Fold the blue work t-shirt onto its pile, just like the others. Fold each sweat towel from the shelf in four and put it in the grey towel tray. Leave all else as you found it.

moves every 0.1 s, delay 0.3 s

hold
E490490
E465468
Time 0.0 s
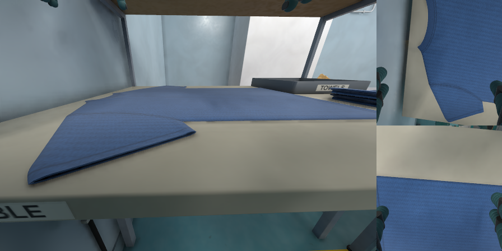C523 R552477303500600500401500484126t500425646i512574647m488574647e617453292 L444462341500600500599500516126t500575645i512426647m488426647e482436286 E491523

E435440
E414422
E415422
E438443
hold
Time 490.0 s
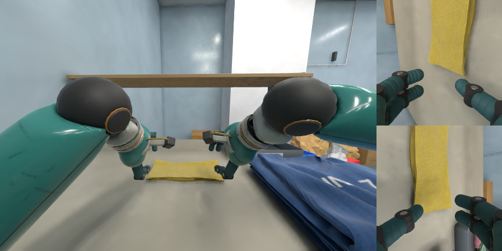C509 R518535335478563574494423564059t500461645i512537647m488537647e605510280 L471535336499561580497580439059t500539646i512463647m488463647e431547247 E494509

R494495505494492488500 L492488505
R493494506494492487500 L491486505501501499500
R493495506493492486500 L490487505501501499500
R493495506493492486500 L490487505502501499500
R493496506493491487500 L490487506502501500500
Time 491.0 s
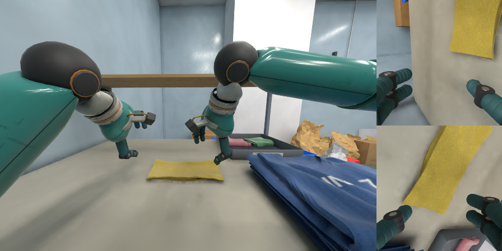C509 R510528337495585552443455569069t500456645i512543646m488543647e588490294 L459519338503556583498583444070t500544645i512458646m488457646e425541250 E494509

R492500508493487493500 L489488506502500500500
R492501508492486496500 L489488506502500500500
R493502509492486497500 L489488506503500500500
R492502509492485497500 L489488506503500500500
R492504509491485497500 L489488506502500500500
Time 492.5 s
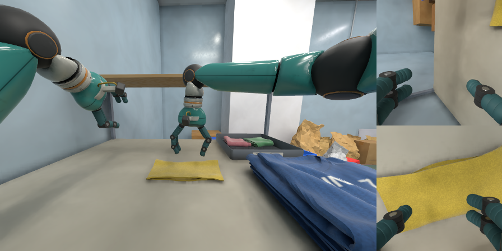C509 R497535350495600507401494515069t500456645i512543646m488543647e561483302 L442501348504546589498589454070t500544645i512458646m488457646e415533257 E494509

R496505504498494498500 L495496503501500500500
hold
R499500501499499500500
hold
hold
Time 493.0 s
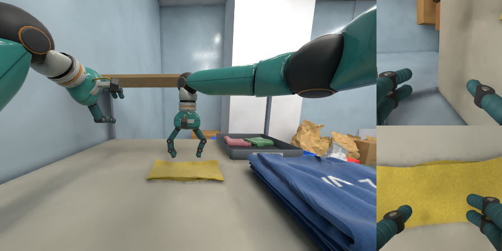C509 R495538353498600500400498503069t500456645i512543646m488543647e552482302 L439498349504544590498590456070t500544645i512458646m488457646e414532258 E494509

R500508500 L500500500
R500515500
R500519500 L500500500
R500519501501500500500e499506498
R500520501e499506498
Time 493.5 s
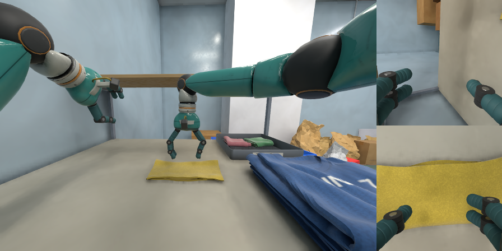C509 R495541353498600500400498503069t500456645i512543646m488543647e551484302 L439499349504544590498590456070t500544645i512458646m488457646e414532257 E494509

R500517500
R500511500
hold
R500500500
hold
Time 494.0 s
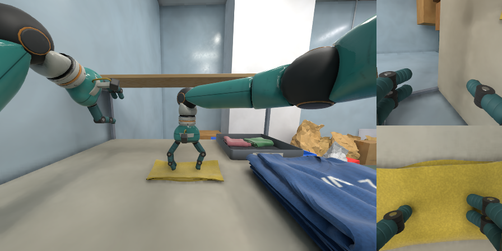C509 R496553356498600500400498504069t500456645i512543646m488543647e551490304 L440501353505544590498590456070t500544645i512458646m488457646e414535261 E494509

hold
R500502500
R500503500
R500504500
Rt500499501
R500503500
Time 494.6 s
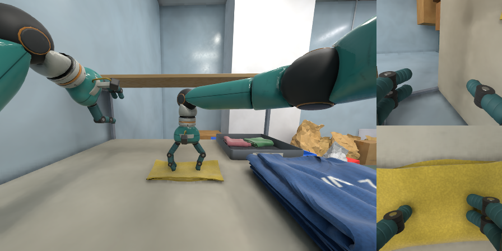C509 R496553356498600501400498504069t500456645i512543646m488543647e551490304 L440501353505544590498590456070t500544645i512458646m488457646e414534261 E494509

R500504500
hold
Rt500502500i500498500m500498500
Rt500506500i500495500m500496500
Rt500512498i500491499m500491499
Rt500517498i500487499m500487499
Rt500516498i500487499m500487499
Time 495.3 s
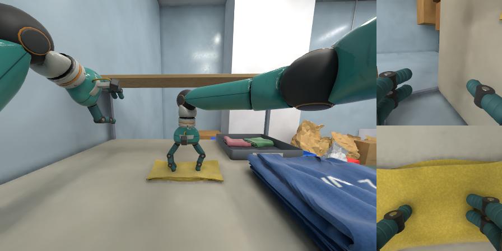C509 R496553357498600501400498504068t500457646i512541646m488542647e551490304 L440501353505544590498590456070t500544645i512458646m488457646e414535261 E494509

Rt500510499m500490499
Ri500494500
Rt500499500i500499500m500498500
Rt500494501i500504501m500504501
Rt500490502i500508501m500507501
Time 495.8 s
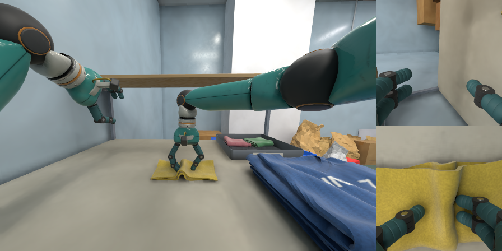C509 R496554357497600501400497503037t500474644i512527645m488528645e551490304 L440501353505544590498590456070t500544645i512458646m488457646e414534261 E494509

Rt500490502i500508501m500508501
Rt500491501i500508501m500508501
Rt500492501i500506501m500506501
Rt500493501i500505501m500505501
R501504499t500497501i500502501m500502501
Rt500506500i500495500m500495500
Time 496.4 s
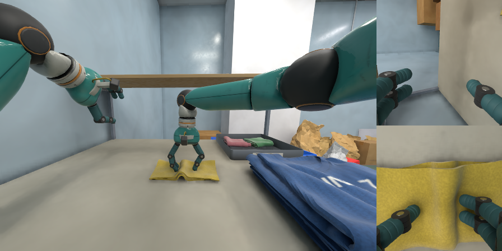C509 R496553357497600501400497504052t500465645i512535646m488535646e551490304 L440501353505544590498590456070t500544645i512458646m488457646e414534261 E494509

Rt500513498i500490499m500490499
Rt500517496i500486497m500486497
Rt500516496i500487497m500487497
Rt500510499i500490499m500491499
R500503500t500504500i500495500
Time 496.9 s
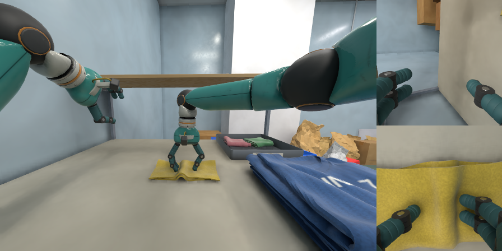C509 R496554357497600501400497503034t500476643i512527645m488527645e551490304 L440501353505544590498590456070t500544645i512458646m488457646e414535261 E494509

Rt500500502i500497501m500497501
R501504500
Rt500498502i500499501m500499501
Rt500498501
Rt500497501i500501501m500500501
Rt500495501i500502501m500502501
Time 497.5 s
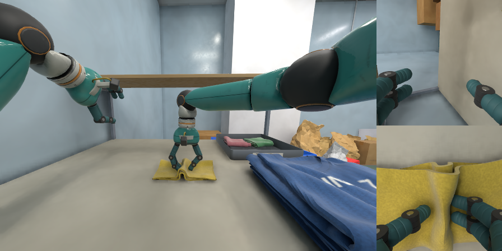C509 R496554357497600501400497503024t500480644i512522645m488522645e551490304 L440501353505544590498590456070t500544645i512458646m488457646e414534261 E494509

Rt500494501i500504501m500503501
Rt500494502m500504501
R502504500t500494502i500504501m500504501
Rt500497501i500502501m500502501
Rt500502500i500498500m500498500
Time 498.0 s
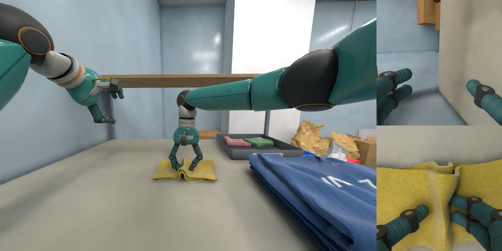C509 R496554357497600501400497503028t500477644i512523646m488523646e551490304 L440501353505544590498590456070t500544645i512458646m488457646e414535261 E494509

Rt500506498i500495499m500495499
Rt500507498i500494499m500494499
Rt500507498i500494499m500494499
R501503499t500510497i500491498m500491498
Rt500510497i500491498m500491498
R501504500t500509497i500492498m500492498
R501504500t500507498i500493498m500493498
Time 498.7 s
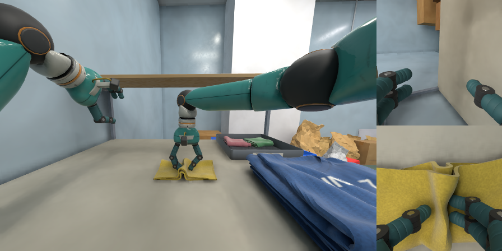C509 R496554357497600501400497503016t500484643i512517645m488518645e551490304 L440501353505544590498590456070t500544645i512458646m488457646e414534261 E494509

Rt500505499i500495499m500495499
Ri500495499m500495499
Rt500507498i500493499m500494499
R501505500m500493498
Rt500508497i500492498
R502504500m500492498
Rt500509497
hold
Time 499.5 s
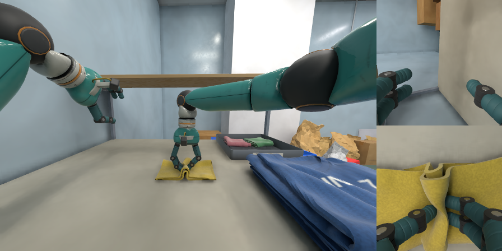C509 R496554357497600501400497503007t500489643i512513645m488513645e551490304 L440501353505544590498590456070t500544645i512458646m488457646e414534261 E494509

Ri500492498
Ri500491497m500492497
Rt500509496
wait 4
R501499500
R501494499
R501489500
R500485500m500492497
R500482500
